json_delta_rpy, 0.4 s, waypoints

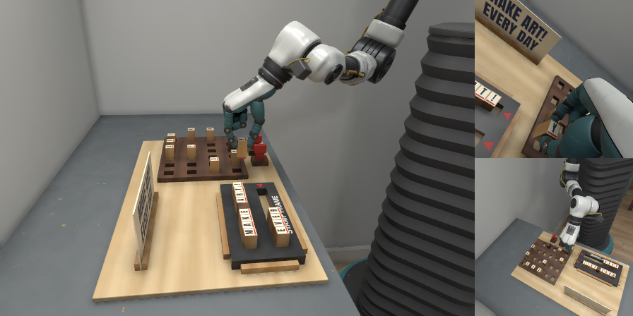R 456 -395 107, 0 0 -100, 71 -70 0, 7, tips 15 31 124, 15 61 125, 7 44 64, -10 41 58, -21 40 52. Base. Camera 968 -14 387, -71 -54 -45, -62 79 3

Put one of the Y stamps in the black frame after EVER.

{"arm": {"position": {"x": 44.2, "y": 69.3, "z": 0.6}, "rotation": {"roll": -0.3, "pitch": 0.0, "yaw": 0.0}, "grip": 0.00, "thumb": {"thumb_x": 0.9, "thumb_y": 9.6, "thumb_z": -2.8}, "index": {"index_x": 1.2, "index_y": -9.9, "index_z": -3.0}, "middle": {"middle_x": 0.0, "middle_y": 1.0, "middle_z": -1.8}, "ring": {"ring_x": -1.1, "ring_y": 0.9, "ring_z": -0.9}, "little": {"little_x": 0.5, "little_y": -0.3, "little_z": 0.4}}}
